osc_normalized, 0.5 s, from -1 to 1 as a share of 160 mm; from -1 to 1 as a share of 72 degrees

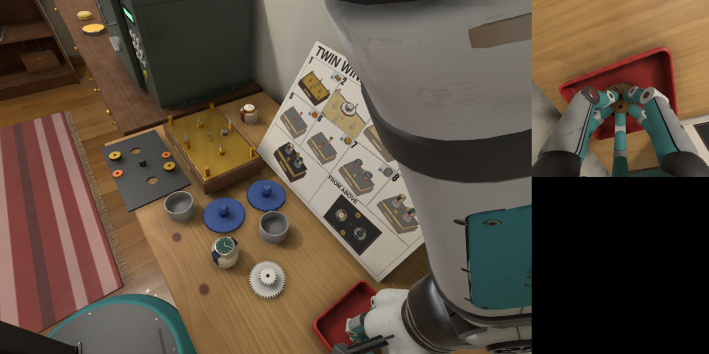R 605 -265 34, 0 0 -100, 90 44 0, 22, tips 0 -19 147, 19 -6 147, 11 16 146, -11 15 147, -19 -6 146. Camera 396 -240 505, 33 57 -76, 89 -45 5

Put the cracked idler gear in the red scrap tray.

[0.004, 0.000, -0.038, 0.000, 0.000, 0.000, 0.66, 0.000, -0.071, 0.027, 0.101, -0.015, 0.041, 0.060, 0.066, 0.035, -0.066, 0.087, 0.045, -0.091, -0.027, 0.041]
